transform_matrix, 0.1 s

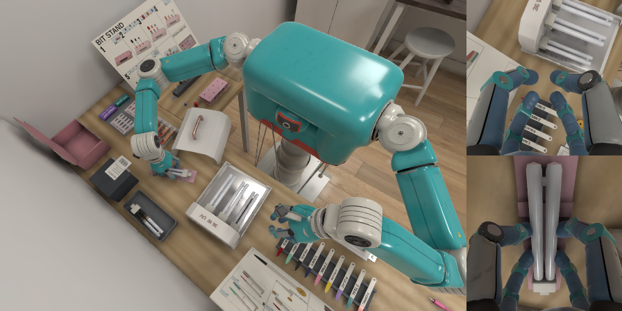R 490 -282 21, -1 0 -100, -96 30 1, 34, tips 0 -24 122, 24 0 122, 0 24 122, -24 0 122. L 426 164 219, 29 -54 -79, -34 -83 44, 22, tips 0 18 123, 18 0 123, 0 -18 123, -18 0 123. Base. Camera 545 188 828, -29 -35 -89, -65 75 -9
right matrix: -0.296 -0.955 -0.007 0.490 -0.955 0.296 0.003 -0.282 -0.001 0.007 -1.000 0.021; gripper: 0.034; thumb: 0.000 -0.024 0.122; index: 0.024 0.000 0.122; middle: 0.000 0.024 0.122; ring: -0.024 0.000 0.122
left matrix: 0.894 -0.342 0.291 0.426 -0.143 -0.832 -0.536 0.164 0.425 0.438 -0.792 0.219; gripper: 0.022; thumb: 0.000 0.018 0.123; index: 0.018 0.000 0.123; middle: 0.000 -0.018 0.123; ring: -0.018 0.000 0.123
base: 0.000 0.000 0.000

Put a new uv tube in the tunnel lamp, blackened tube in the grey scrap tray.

right matrix: -0.296 -0.955 -0.007 0.490 -0.955 0.296 0.003 -0.282 -0.001 0.007 -1.000 0.025; gripper: 0.019; thumb: 0.000 -0.001 0.110; index: -0.009 0.000 0.102; middle: 0.000 -0.007 0.104; ring: 0.008 0.000 0.103
left index: 0.018 0.000 0.124; middle: 0.000 -0.018 0.124
